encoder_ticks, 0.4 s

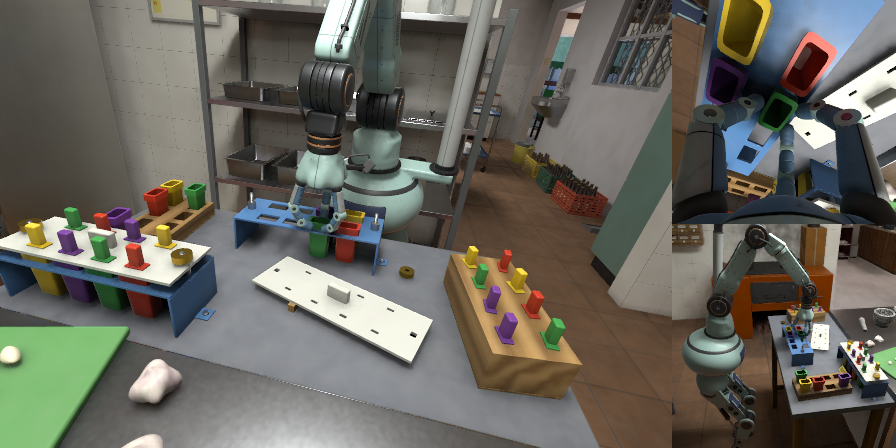R joints 1 18 116 -2 42 -5, 401 -13 89, -7 -2 -100, 99 9 -7, 35, tips 0 -34 147, 16 14 143, -16 14 144. Torso joints 280. Base. Camera 947 177 383, -86 -24 -45, -31 95 8
2060,2256,3364,2031,2530,1988,35,0,-34,147,16,14,143,-16,14,144,280,0,0,2048

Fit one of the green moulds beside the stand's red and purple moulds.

2060,2246,3361,2031,2541,1987,54,0,-34,147,31,18,147,-31,18,147,280,0,0,2048
